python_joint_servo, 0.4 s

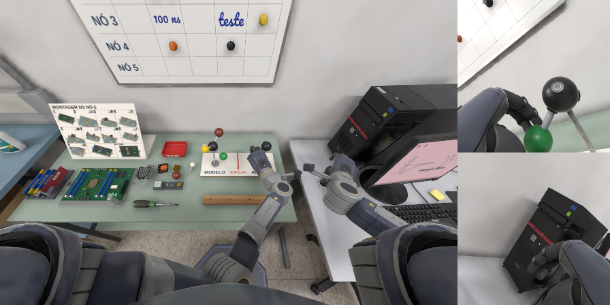R joints 98 66 -123 123 -17 -69 101, 429 -401 994, 44 -22 -87, 64 -60 47, 53, tips 15 13 124, 24 81 125, 6 81 125, -10 41 66, -21 39 59. L joints 95 -45 -117 49 -124 -58 106, 530 -130 926, 65 13 -75, -68 -35 -65, 33, tips 15 -22 124, 24 -70 125, 6 -70 125, -10 -42 56, -22 -42 51. Torso joints 659. Base. Head 0 53. Camera 107 -3 1512, 61 0 -80, 0 -100 0
right.servo_j([1.719, 1.151, -2.145, 2.146, -0.291, -1.201, 1.761])
right.gripper.move(0.053)
right.move_thumb(0.015, 0.013, 0.124)
right.move_index(0.024, 0.081, 0.125)
right.move_middle(0.006, 0.081, 0.125)
right.move_ring(-0.010, 0.041, 0.066)
right.move_little(-0.021, 0.039, 0.059)
left.servo_j([1.659, -0.781, -2.035, 0.859, -2.163, -1.011, 1.855])
left.gripper.move(0.033)
left.move_thumb(0.015, -0.022, 0.124)
left.move_index(0.024, -0.070, 0.125)
left.move_middle(0.006, -0.070, 0.125)
left.move_ring(-0.010, -0.042, 0.056)
left.move_little(-0.022, -0.042, 0.051)
torso.move(0.659)
base.move(0.000, 0.000, 0.000)
head.move(-0.001, 0.918)

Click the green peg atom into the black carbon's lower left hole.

right.servo_j([1.719, 1.151, -2.147, 2.149, -0.293, -1.204, 1.762])
left.servo_j([1.648, -0.769, -2.029, 0.873, -2.155, -1.008, 1.854])
left.gripper.move(0.019)
left.move_thumb(0.016, -0.037, 0.121)
left.move_index(0.023, -0.062, 0.123)
left.move_middle(0.006, -0.063, 0.123)
left.move_ring(-0.011, -0.042, 0.057)
